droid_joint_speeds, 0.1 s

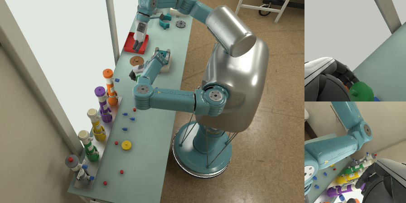R joints 114 9 -72 72 109 -75 -40, 510 73 400, 26 6 -96, -21 98 0, 14, tips 18 27 107, 17 67 107, 6 44 74. L joints 98 20 -101 109 48 -87 104, 509 45 132, 0 -1 -100, -99 -17 0, 45, tips 15 -16 124, 21 -77 125, 4 -76 125. Torso joints 259. Base. Camera 136 873 1254, 18 -52 -83, -93 -37 3

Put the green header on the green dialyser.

[0.01, -0.02, 0.00, -0.01, 0.00, 0.00, 0.01, 0.86, 0.000, 0.000, 0.000, 0.000, 0.000, 0.000, 0.000, 0.000, 0.000, 0.00, 0.02, 0.00, 0.02, -0.01, 0.00, 0.01, 0.68, 0.000, 0.000, 0.000, 0.000, 0.000, 0.000, 0.000, 0.000, 0.000, 0.000, -0.017, 0.087, 0.00]
